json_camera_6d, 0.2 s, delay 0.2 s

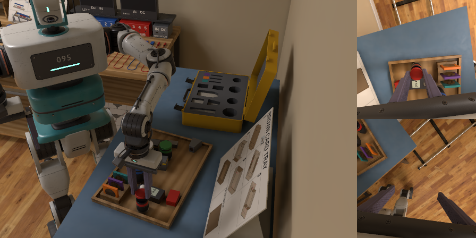R -489 96 1061, 0 80 60, -88 29 -38, 128. L -114 223 1103, 0 80 60, -94 -21 28, 36. Base. Camera 934, 0 -80 -60
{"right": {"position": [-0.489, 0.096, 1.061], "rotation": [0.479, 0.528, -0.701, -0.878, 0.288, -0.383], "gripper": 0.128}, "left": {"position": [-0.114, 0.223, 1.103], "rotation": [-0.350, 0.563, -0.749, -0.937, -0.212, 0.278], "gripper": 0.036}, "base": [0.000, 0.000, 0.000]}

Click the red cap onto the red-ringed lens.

{"right": {"position": [-0.489, 0.096, 1.061], "rotation": [0.479, 0.528, -0.701, -0.878, 0.288, -0.383], "gripper": 0.128}, "left": {"position": [-0.114, 0.236, 1.114], "rotation": [-0.350, 0.563, -0.749, -0.937, -0.212, 0.279], "gripper": 0.026}, "base": [0.000, 0.000, 0.000]}
